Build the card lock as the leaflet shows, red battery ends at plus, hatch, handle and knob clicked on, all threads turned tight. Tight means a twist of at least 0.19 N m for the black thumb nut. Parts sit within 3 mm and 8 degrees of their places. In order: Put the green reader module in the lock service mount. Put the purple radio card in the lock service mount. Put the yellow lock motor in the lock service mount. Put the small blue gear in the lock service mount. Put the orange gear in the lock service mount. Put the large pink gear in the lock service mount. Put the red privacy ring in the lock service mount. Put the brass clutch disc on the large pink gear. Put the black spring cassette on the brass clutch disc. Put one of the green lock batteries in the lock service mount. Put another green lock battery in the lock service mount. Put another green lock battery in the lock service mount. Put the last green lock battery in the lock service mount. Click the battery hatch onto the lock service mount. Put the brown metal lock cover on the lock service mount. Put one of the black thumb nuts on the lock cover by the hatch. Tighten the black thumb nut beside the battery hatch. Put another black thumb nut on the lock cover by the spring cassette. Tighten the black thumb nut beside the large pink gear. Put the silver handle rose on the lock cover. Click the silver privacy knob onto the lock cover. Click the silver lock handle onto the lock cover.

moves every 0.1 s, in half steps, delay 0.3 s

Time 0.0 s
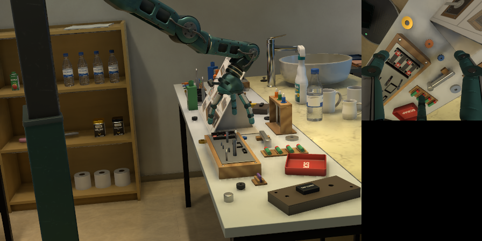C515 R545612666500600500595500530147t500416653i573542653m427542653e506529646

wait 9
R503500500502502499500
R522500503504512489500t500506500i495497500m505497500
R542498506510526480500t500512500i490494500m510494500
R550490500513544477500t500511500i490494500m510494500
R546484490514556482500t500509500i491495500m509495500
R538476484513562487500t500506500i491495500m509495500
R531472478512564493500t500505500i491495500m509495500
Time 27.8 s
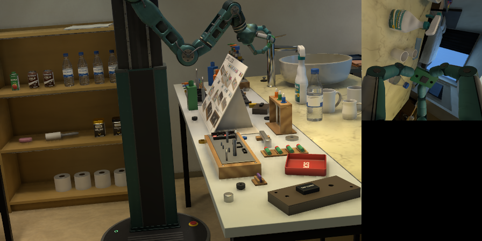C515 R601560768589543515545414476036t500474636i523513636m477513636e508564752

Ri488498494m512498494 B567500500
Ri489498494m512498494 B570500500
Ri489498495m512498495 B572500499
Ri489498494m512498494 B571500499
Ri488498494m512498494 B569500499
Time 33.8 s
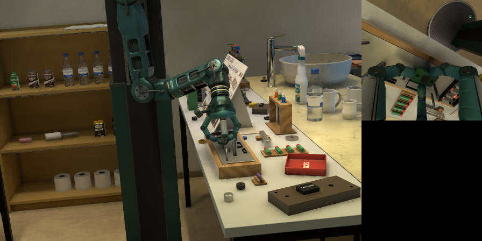C515 R532622626500600501496499600034t500476634i523513636m477513636e470580661

Ri491495495
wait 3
R499500498
R498500497501502502500t500501500
R496502495501504502500
R498506497m510495495
R499510498m510495495
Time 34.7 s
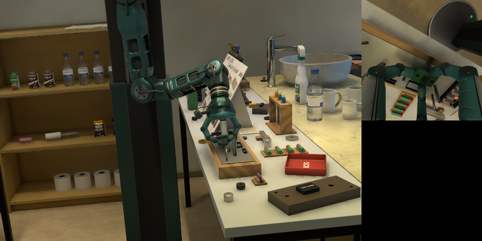C515 R532623625500600500496500600034t500476635i523513636m477513636e469580661

R498512501m510495495
R498512501m510495495
R497512500i491496495m510495495
R499510498i491496495
Ri491496495m510495494
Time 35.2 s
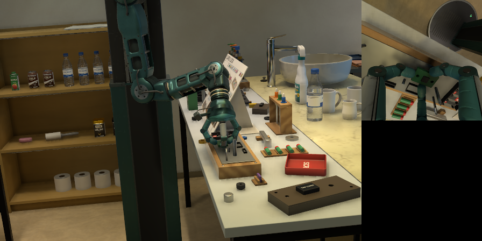C515 R531625625500600501498499600034t500477635i523513636m477513636e469580661

Ri491496495m510495494
Ri491496495m510495494
Ri491496495m510495494
Ri494497497m506497497
Rt500501500i499500500m501499500
Rt500499500i501500500m499500500
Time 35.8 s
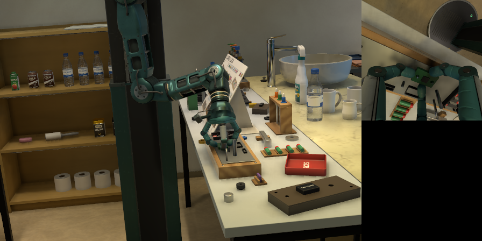C515 R531626625500600501498499600034t500477635i522513636m477513636e469580661

Rt500498500i502501500m498501500
Rt500497500i502501500m498501500
Rt500497500i503502500m497502500
Rt500497500m498501500
Rt500497501
Rt500497501
hold
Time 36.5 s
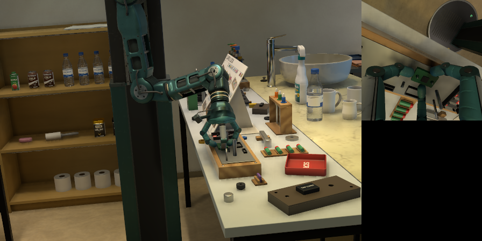C515 R531627625500600501498499600039t500474635i525514636m474515637e469580661

hold
hold
R500478500t500505501i496498500m504498500
R500450500497500500500t500511501i492495500m509495500
R504420495t500512500i490494500m511494500
R508410484t500504500i495497500m505497500
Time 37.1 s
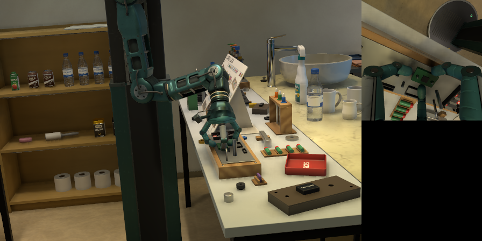C515 R531626625500600501498499600044t500470636i526515636m473515637e469580661

R522430450501498502500t500499499i497498499m503498498
R535464418t500498500i498499500m502499500
R544490396501496502500t500502500i496498500m504498500
R546502392500496500500t500504500
R544510393499494498500t500501500i499500500m501500500
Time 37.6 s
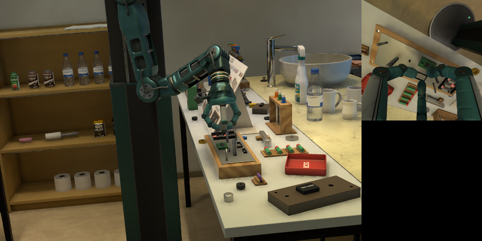C515 R533609621500600500498500600023t500480636i517510636m483510636e476579659

R544518396499494498500t500502499i496498498m504498498
R543528399499492498500t500501500i499500500m501500500
R543534399499490498500t500501499i498499499m502499499
R541538406497490500500t500504498i495497497m505497497
R538540415497490500500t500501501i501501501m499501501
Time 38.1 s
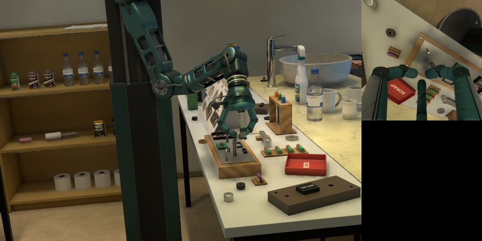C515 R544610594499600501494499600016t500482636i514508636m486508636e491574645

R528540441
R514538466498496497500
R504532489
R502520499
R501510502
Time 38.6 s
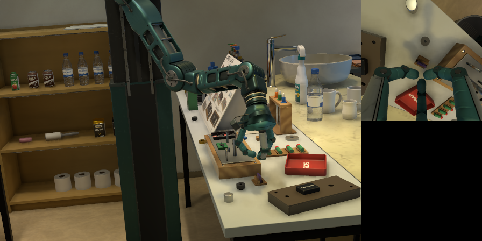C515 R553619571498600501486499599012t500484636i512507636m488507636e501564631

hold
hold
hold
hold
R500520503
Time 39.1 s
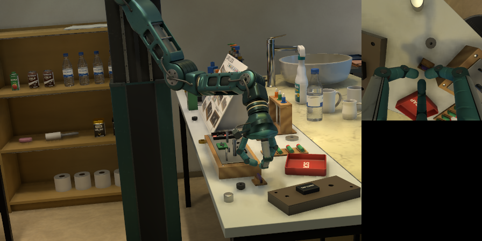C515 R554624570500600500485500599015t500484637i514508636m486508637e501564630

R501540504502502499500
R500546503
R500538500500502500500
R500526500
R501516502
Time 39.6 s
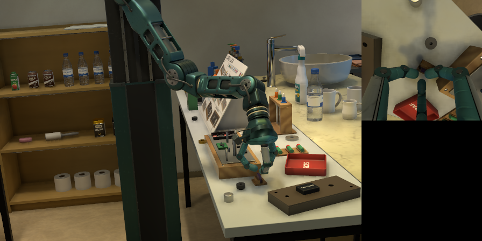C515 R554629570500600500486500599015t500484637i514508636m486508637e501564631

R500508500
hold
hold
Rt500503500i498499500m503499500
Rt500505500i496498500m504497500
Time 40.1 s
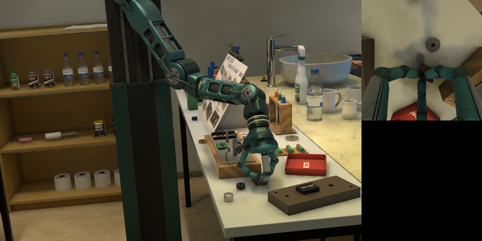C515 R554634570500600500486500599015t500484637i514508636m486508637e502563630

Rt500505500i496498500
Rt500505500i496497500m505497500
Rt500499500i500500499m505497500
Rt500501498i498499498m501499498
Rt500503497i495497496m503498496
Rt500505497i492495495m506497495
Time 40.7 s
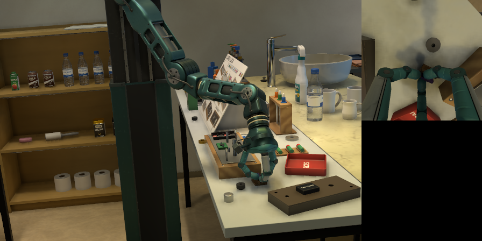C515 R554634570500600500486500599007t500488637i511506637m490506637e502563630

Rt500505497i492495495m507496495
Rt500503498
hold
hold
R500476500
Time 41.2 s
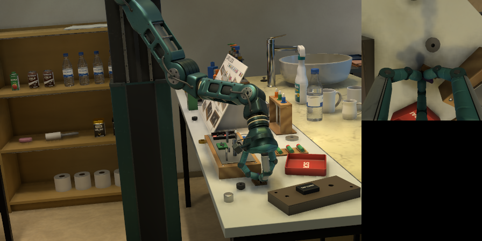C515 R554634570500600500486500599004t500492635i511507637m491505637e502563630

R501452504
R497428522500502500500t500501500i492495494m508496494
R492420546500504500500
R489420571500504500500
R487430588500504500500m508496494
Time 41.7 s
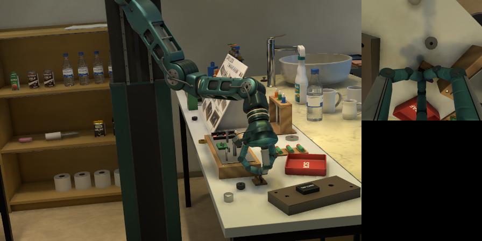C515 R554628571500600500486500599004t500493634i511506637m491505637e502564631

R484452601501506502500m508496494
R484476608501506502500i491496494m508496494
R484506608i491496494m508496494
R484526598503502500500i491496494m508496494
R488538570503502500500i491496494m508496494
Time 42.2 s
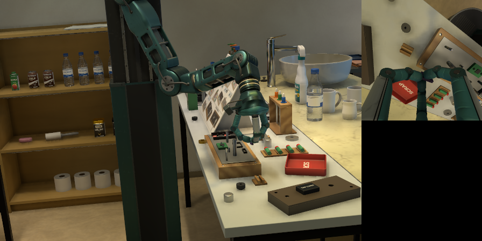C515 R551611591500600499491501600004t500493634i511506637m491505637e496571642

R494536538i491496494m508496494
R499530516i491496494m508496494
R501522504i491496494m508497494
Ri491496494m508497494
Ri491496494m508497494
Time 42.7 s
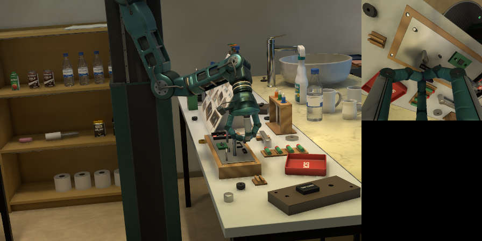C515 R548618609500600500493500600004t500493634i511506637m490505637e488576652

Ri491496493m508497494
R500500500i491496493m508497494
Ri491496493m508497494
Rt500500501i491497493m508497494
Ri491497493m508497494
Ri491497494m508497494
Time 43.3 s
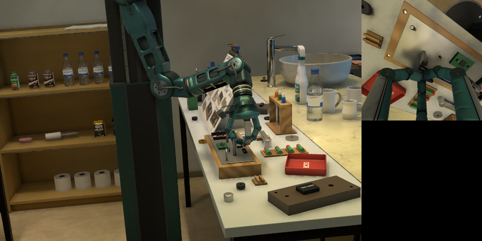C515 R548620610500600500493500600004t500493634i511506637m490505637e488576653

Ri491497494m508497494
Rt500500499i491497493m508497494
Ri491497493m508497494
R500502497496500501500i491497494m508497494
R499504496492500499500i490497494m508497494
R499506496490500500500i490497494m508497494
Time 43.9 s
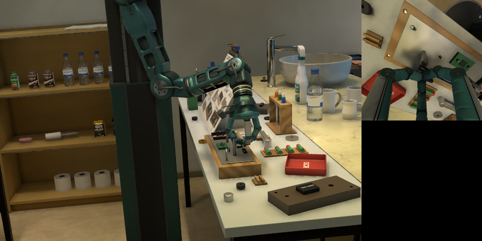C515 R548620610500600500493500600004t500492635i511506637m491505636e488576653

R499506496490500500500i490497493m508497494
R499504496i490497493m508497494
R496504498497500500500t500500501i490497494m508497494
R499502498i490497494m508497494
R503502500i490497493m508497494
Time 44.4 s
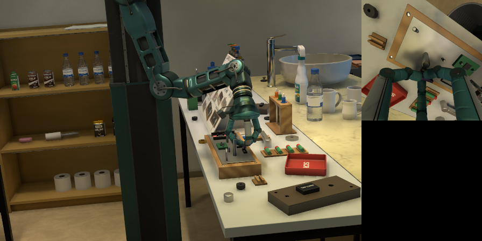C515 R548621608500600493492507599004t500492634i511506637m491505636e487576654

R506502501i490497494m508497494
R506502501i490497493m508497494
R501502502i490497493m508497494
R497500500i490497493m508497494
R493500500i490497493m508497494
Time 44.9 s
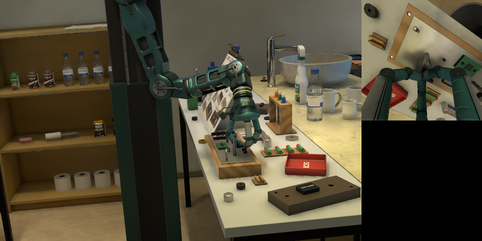C515 R549622608500600493493507599004t500492635i511506637m491505636e487576654

R494502499i490497493m508497494
Ri490497493m508497494
R503502500i490497493m508497494
R506502501i490497493m508497494
R507502500i490497493m508497494
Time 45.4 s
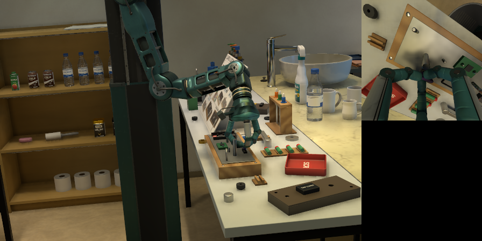C515 R548622608500600493493507599004t500492635i511506637m491505636e486577654

R503502500i490497494m509497494
R498500501i490497494m509497494
R497502500i490497494m509497494
R499504498t500502498i492496495m507496495
R500504503
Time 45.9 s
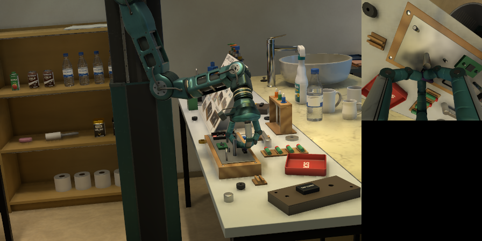C515 R549622608500600493493507599004t500492636i511506636m490506637e487576654

R499502506t500502498
R498502507
R499502506502500499500t500501499
R500502503507500500500
R500504500516500501500
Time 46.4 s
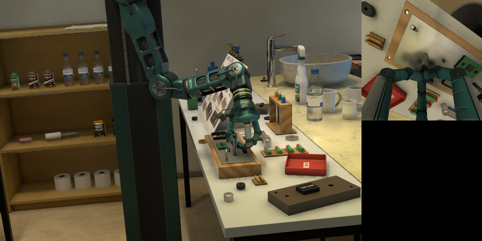C515 R548623609500600493492507599004t500493634i511506637m490506637e486577654

R502506499520500503500
R502508499520500503500i492496494
R502508499520500503500
R499508498518500501500
R500506500513500500500
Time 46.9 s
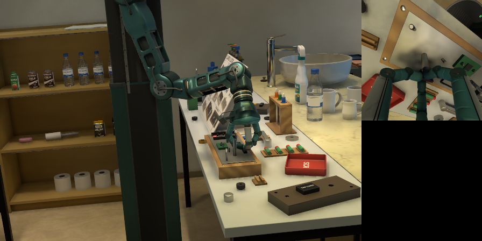C515 R548624609500600503492497600004t500493634i511506637m490506637e487576653

Rm508496494
Rt500501500
Ri492496494
Ri494497496m506497496
Rt500500499i498499499m502499499
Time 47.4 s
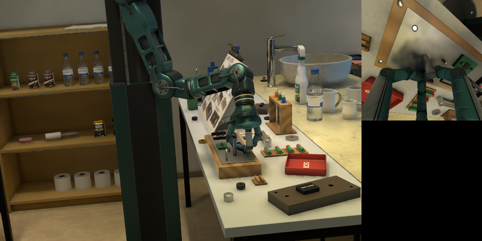C515 R548625609499599514492486599004t500492634i511506637m490506636e490575649

Rt500499500i501500500m499500500
Rt500498500i501501500m499501500
Rt500498500i502501500m498501500
Rt500497500i503502500m497502500
Rt500494500i504503500m496503500
Rt500494501i502501500
Rt500495501
hold
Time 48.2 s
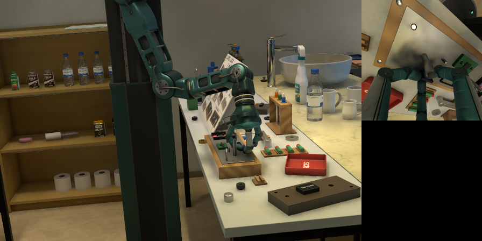C515 R549625610499599514492486599010t500489635i514508637m488507636e490575649

Rt500499501
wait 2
R501482502494500499500
R504464505490500500500
R512456516484500499500
R519460525484500499500
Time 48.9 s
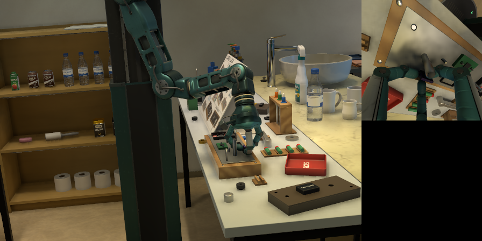C515 R549625609499599514493486599017t500483636i515509637m485509637e490575649

R522468526487500500500
R517476519492500499500
R511486511494500499500
R505492506
R502496503
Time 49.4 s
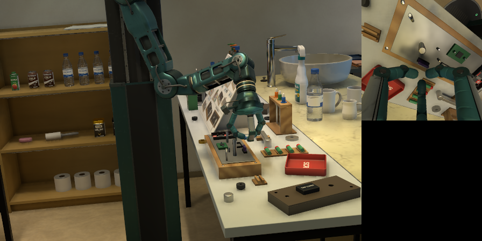C515 R552616613500600502493498600017t500483636i515509637m485509637e491575652

R501498502
hold
hold
Rt500497502i502501502m498501502
Rt500483512i514508512m486508512
Rt500461518i535520518m465520518
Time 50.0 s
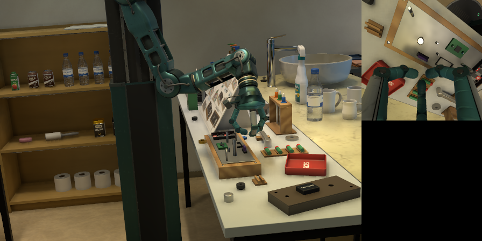C515 R554614615500600500493500600017t500483636i515509637m485509637e492574653

Rt500447513i549529513m450529513
Rt500454504i543525503m456525503
Rt500471498
hold
Rm497502499
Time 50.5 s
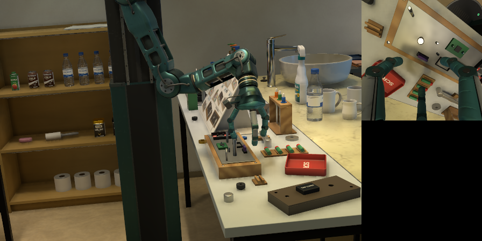C515 R554614615500600500493500600112t500436655i556532656m444532656e492574653

hold
R502494503t500510500i496498500m504498500
R511478511500496500500t500514500i491495500m509495500
R525460523500492500500i490494500m510494500
R546448543500488500500t500506500i490494500m510494500
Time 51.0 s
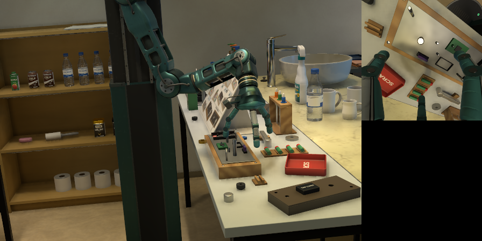C515 R554614615500600500493500600147t500416653i572542652m427542652e492574653

R558446559501484502500t500504500i490494500m510494500
R565442569501482502500t500504500i490494500m510494500
R567442567500480500500t500505500i490494500m510494500
R567440567500480500500t500507500i490494500m510494500
R567442567500480500500t500508500i490494500m510494500
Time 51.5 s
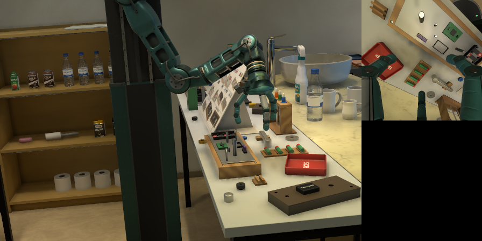C515 R563603624500600500483500599115t500432653i556533653m443533653e500571654

R567440567502480499500t500508500i490494500m510494500
R565442566502482499500t500508500i490494500m510494500
R560446562502484499500t500508500i490494500m510494500
R551454554500486500500t500508500i489494500m511494500
R538466539500488500500t500511500i489494500m511494500
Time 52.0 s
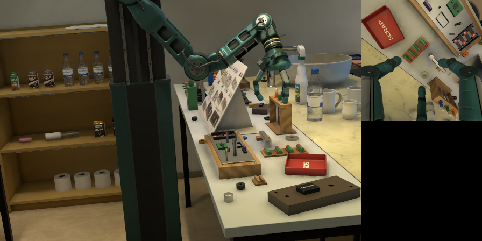C515 R581587642500600500466500594085t500443653i541524653m458524653e516562660

R525476526502492499500t500512500i489494500m511494500
R515486516502494499500t500512500i491495500m510494500
R509492508t500513500i495497500m505497500
Rt500513500i496498500m504498500
Rt500503499i497498499m504498499
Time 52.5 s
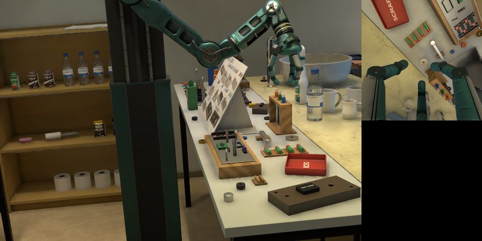C515 R592578653500600500456500590050t500459653i526515653m474515653e526553666

Rt500504498i492496497m508495497
Rt500505500i499500500m501500500
Rt500505499i498499499m502499499 B499500500
Rt500506498i495497498m505497498 B494500500
Rt500501500i503501501m497502501 B487500500
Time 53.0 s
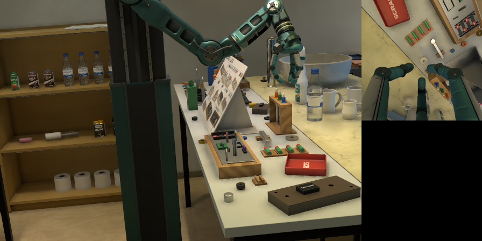C515 R592578653500600500456500590029t500472652i518510651m483510651e527552666

B479500500
R500498507m495503502 B471500501
B463500501
B456500501
B449500501
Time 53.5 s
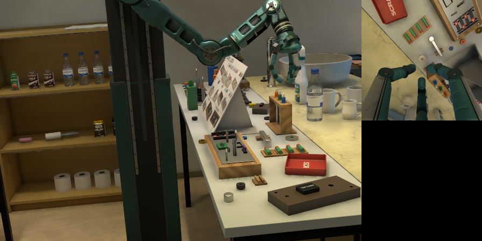C515 R592578659500600501456499590029t500476652i519511652m480511652e527552671

B444500502
B438500502
B434500502
B430500502
B428500502
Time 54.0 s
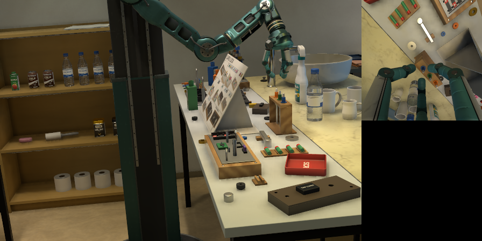C515 R591578684500600500455499589030t500476652i521512652m480512653e525552694

B425500502
B424500502
B423500502
B424500502
B426500502
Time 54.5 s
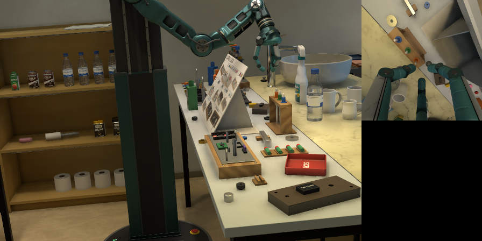C515 R588577722500600500455500589030t500476652i521512652m480512653e523552730

B429500502
B431500501
B435500501
B440500501
B446500502
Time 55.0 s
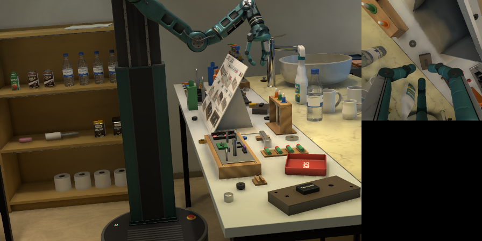C515 R585577761500600500454500589030t500476652i521512652m480512653e520552769

B452500501
B458500501
B465500501
B473500501
B481500500
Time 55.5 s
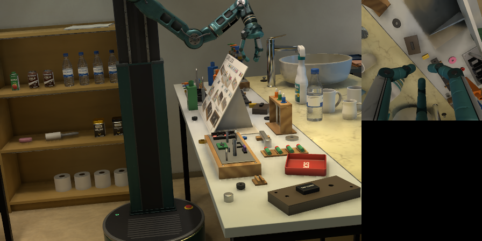C515 R583577790500600500454500589030t500476652i521512652m480512653e517552799

B489500500
hold
hold
hold
hold
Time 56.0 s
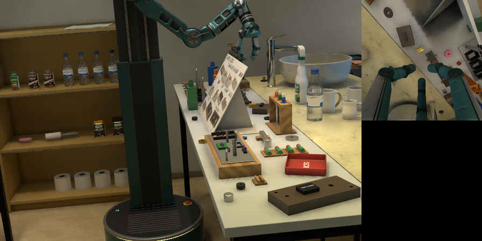C515 R582577802500600500454500589030t500476652i521512652m480512653e516552812

hold
hold
hold
hold
R499524498
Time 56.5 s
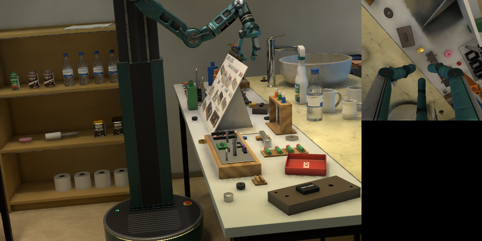C515 R582577801500600500454500589030t500476652i521512652m480512653e516552812

R499550498
R498580501
R500596500
R500610500499502498500
R502610499
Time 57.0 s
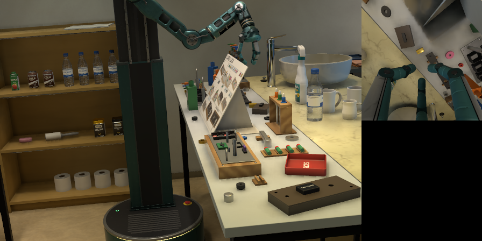C515 R582584801500600500454500589030t500476652i521512652m480512653e515553812

R502606499
R502596499
R499576498
R499552498
R500530500
